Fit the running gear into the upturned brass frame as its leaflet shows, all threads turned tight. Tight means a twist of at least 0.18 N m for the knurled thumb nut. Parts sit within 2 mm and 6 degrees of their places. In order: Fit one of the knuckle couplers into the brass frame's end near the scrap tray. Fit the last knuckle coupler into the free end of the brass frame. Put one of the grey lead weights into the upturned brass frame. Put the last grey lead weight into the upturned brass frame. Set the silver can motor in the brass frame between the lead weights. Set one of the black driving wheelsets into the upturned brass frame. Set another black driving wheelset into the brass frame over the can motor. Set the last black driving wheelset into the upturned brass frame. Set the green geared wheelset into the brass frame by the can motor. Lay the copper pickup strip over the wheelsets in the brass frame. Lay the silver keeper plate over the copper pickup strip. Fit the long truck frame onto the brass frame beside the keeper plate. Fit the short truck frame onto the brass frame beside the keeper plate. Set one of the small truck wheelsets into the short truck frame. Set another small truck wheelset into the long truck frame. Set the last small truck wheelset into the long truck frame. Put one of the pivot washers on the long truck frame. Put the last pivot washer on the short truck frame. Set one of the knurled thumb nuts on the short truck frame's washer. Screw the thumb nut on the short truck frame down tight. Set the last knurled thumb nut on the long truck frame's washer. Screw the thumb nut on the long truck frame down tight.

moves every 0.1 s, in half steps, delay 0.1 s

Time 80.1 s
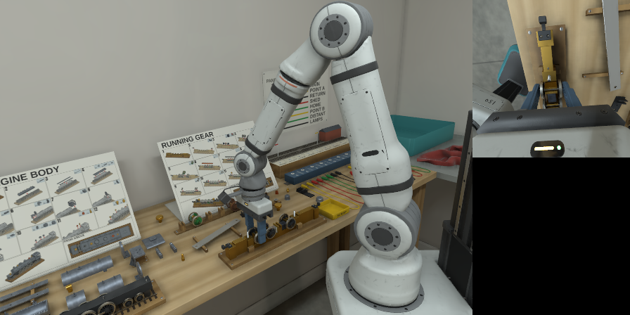C519 R502628439500600500447500585045e549496407

R500474500
R500460500
R501456502
R494466506
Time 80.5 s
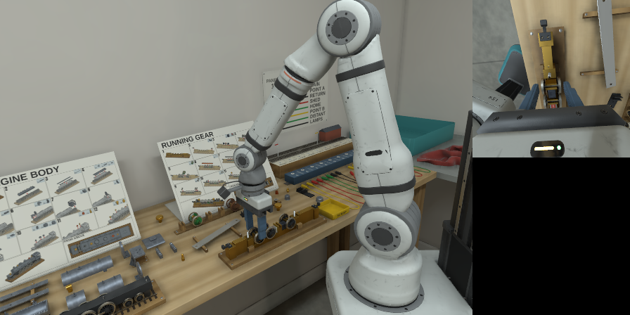C519 R502622439499600500447499585050e555495403

R483480512
R457492531
R436498548500498500500
R419502560
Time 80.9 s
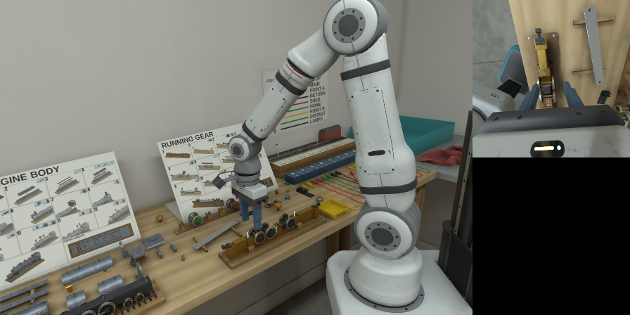C519 R496618444500600500447500585050e550496407

R414502564
R410500567
R408502568
R410510567
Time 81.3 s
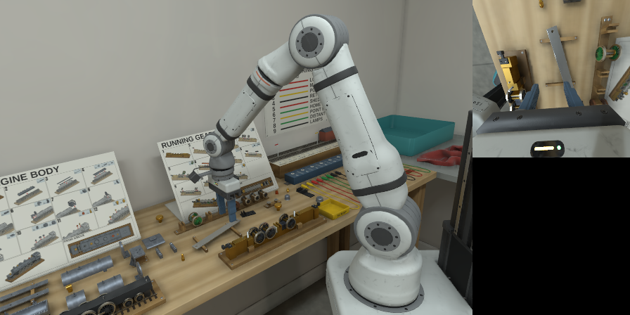C519 R477618458500600500446500584050e535503417

R412518566
R417522563
R427522553501498502500
R451516537
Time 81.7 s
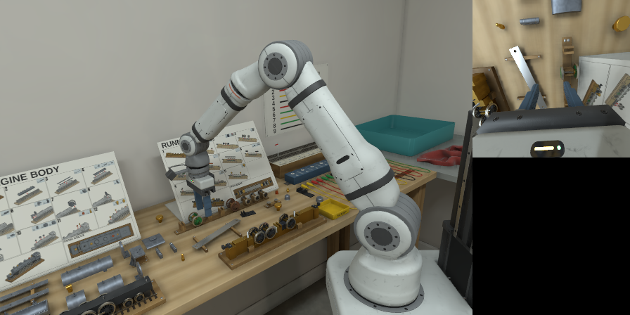C519 R458622472500600500446500584050e521514428

R475510519
R490504508
hold
hold
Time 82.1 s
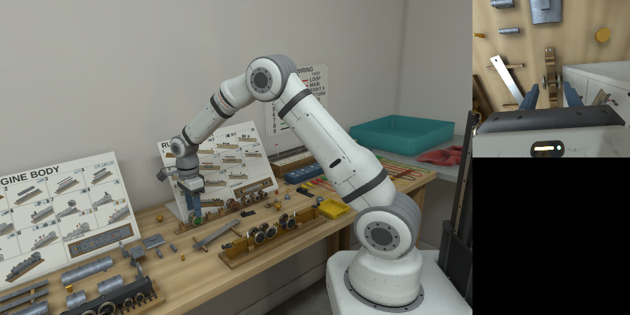C519 R453624476499600500446500584050e518517430

R502500499
hold
hold
R500512500
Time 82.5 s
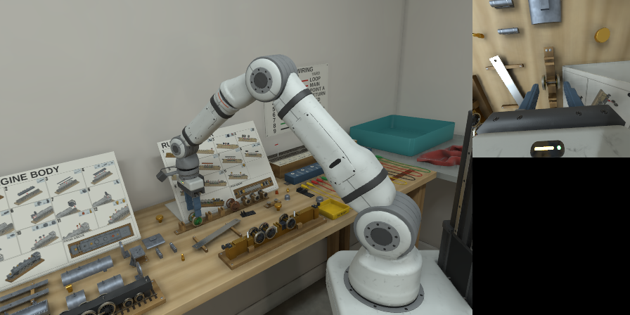C519 R453624476499600500446499584050e518517430

R500526500
R500532500
R500530500500502500500
R502524499
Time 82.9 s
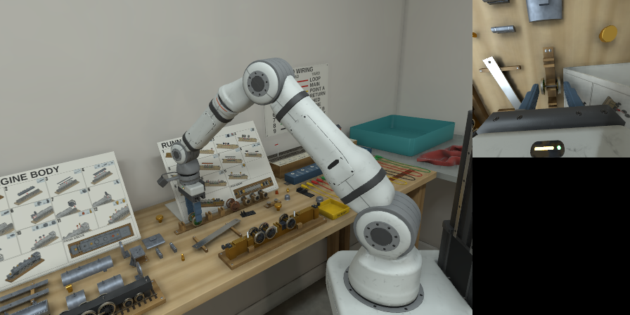C519 R453630476499600500446499584050e516519431

R500516500
hold
hold
R500498500500500500460
R500500500500500500460
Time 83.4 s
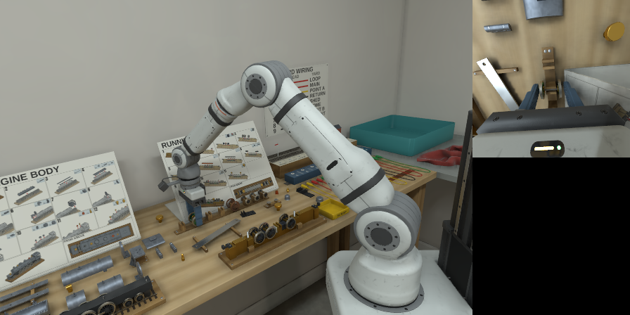C519 R453632476499600500446500584050e515520432

R500500500500500500460
hold
R502498499500500500460
hold
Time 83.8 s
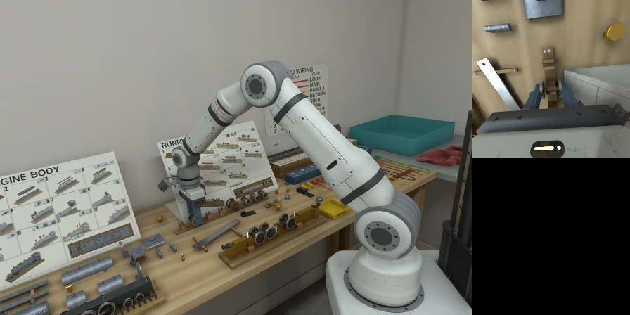C519 R453632476499600500446500584038e515520432

hold
R500500500
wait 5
R500486500
R500472500
R500456500
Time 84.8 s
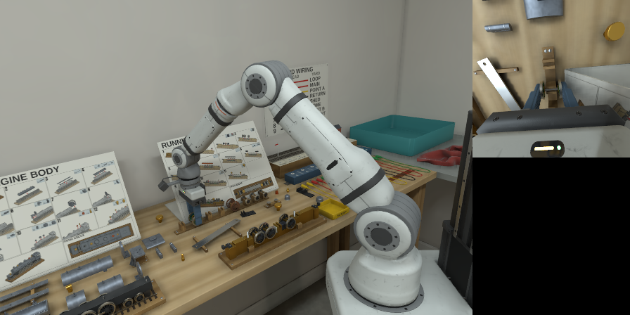C519 R453630476499600500446500584038e516519431

R504448499
R515446493
R534452487
R560470476
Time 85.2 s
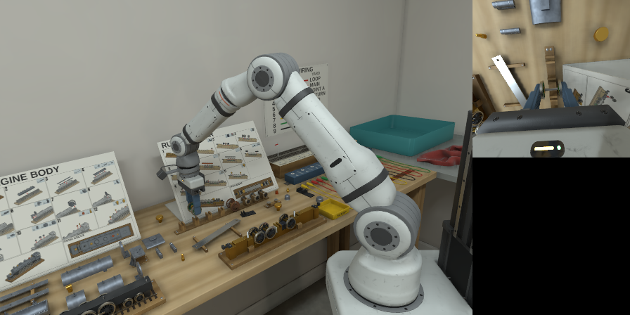C519 R455620475499600500446499584038e522513427

R582490467
R595498463
R599498462
R600498459
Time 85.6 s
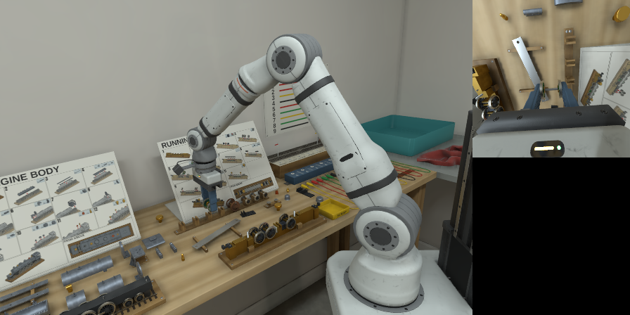C519 R473617468499600500446499584038e535504420

R600498459
R599498462
R599500462
R600500459
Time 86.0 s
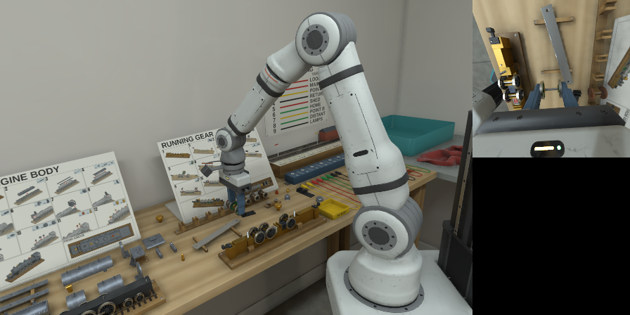C519 R494617459499600500446499584038e549497411

R599500462
R586504466
R567510474
R543516484
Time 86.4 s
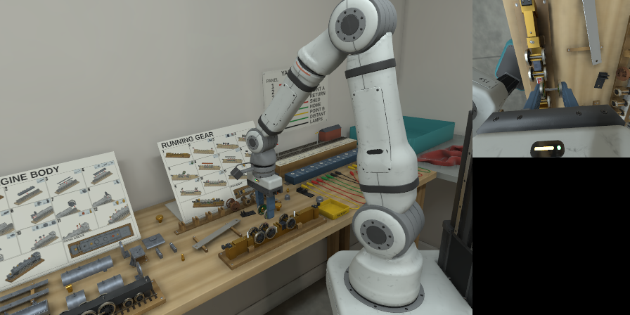C519 R514618451499600500447499584038e561494403

R521518493
R505512496
hold
hold
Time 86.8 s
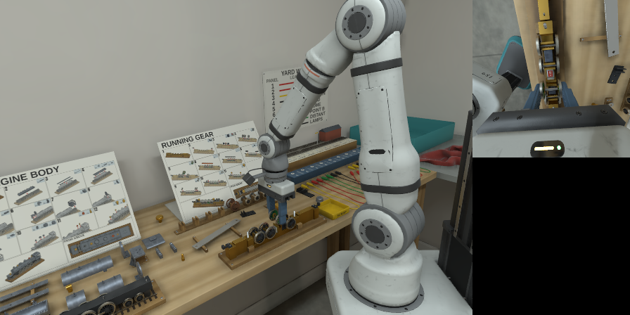C519 R518621450499600500447499585038e561494403

hold
hold
R501508502
R501518502500502500500
R500524500
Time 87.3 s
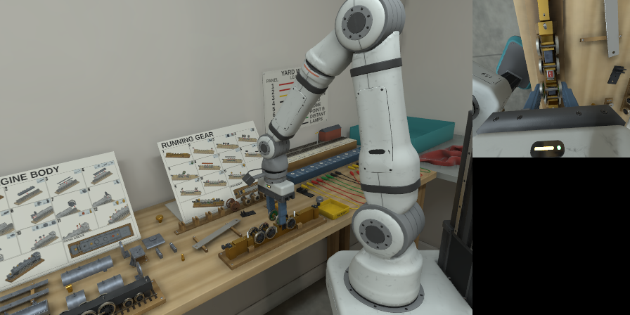C519 R518622450499600500447499585038e560494404

R499524498
R502520499
R500514500
R500510500
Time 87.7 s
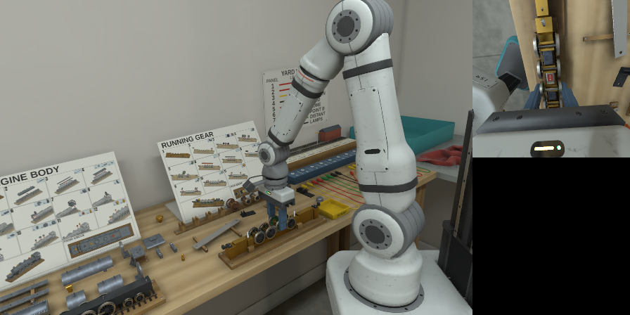C519 R518627450499600500447499585038e557495408

hold
hold
R500500500
hold
hold
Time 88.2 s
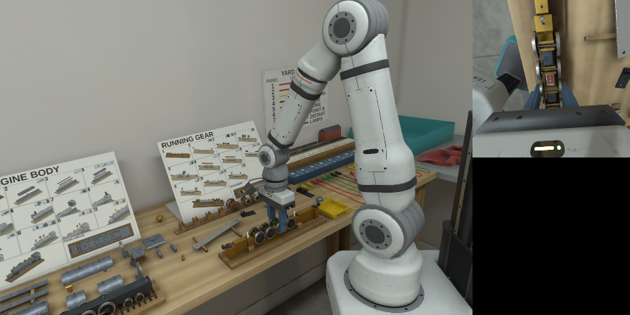C519 R518628450499600500447499585038e556495408

hold
R500500500500500500510
R500500500500500500507
hold
hold
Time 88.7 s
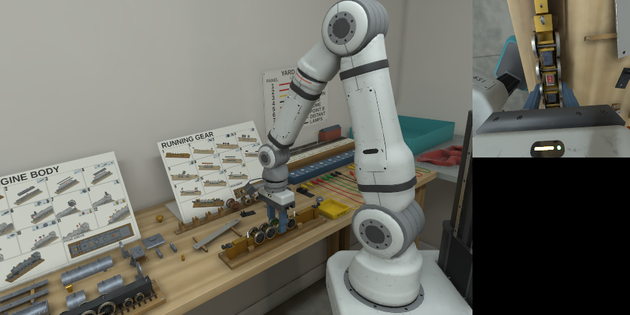C519 R518628450499600500447499585045e556495408

hold
hold
R500486500
R500472500
R500460500
